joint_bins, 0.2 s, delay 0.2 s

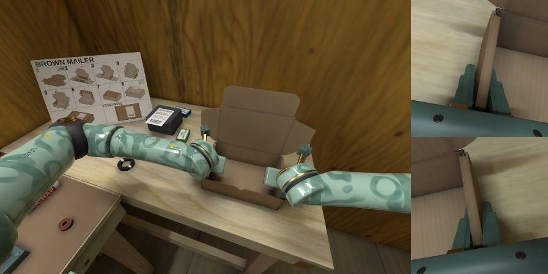R joints 93 32 -109 119 63 -94 130, 503 -119 31, 64 -3 -77, -3 -100 1, 9. L joints 79 33 -94 117 63 -101 119, 505 106 29, 62 1 -79, -2 -100 -3, 14. Torso joints 317. Base. Head 16 42. Camera 148 22 480, 71 20 -67, 28 -96 0

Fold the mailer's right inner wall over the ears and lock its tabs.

128 128 128 128 128 128 128 55 128 128 128 128 128 128 128 60 128 128 128 128 128 128
